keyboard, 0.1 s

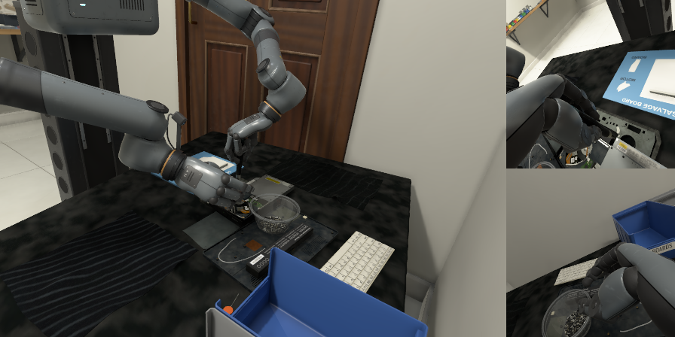R 0 326 571, 72 50 48, 56 -1 -83, 9, tips 17 29 123, 25 64 125, 6 44 75, -13 40 67. L -12 345 777, -5 100 4, 94 3 34, 8, tips 16 -34 123, 25 -58 124, 6 -59 124, -14 -43 56. Base. Camera 960, 3 44 90, 100 -7 0

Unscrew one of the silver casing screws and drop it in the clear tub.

R> x1 L> w1 e12 x8
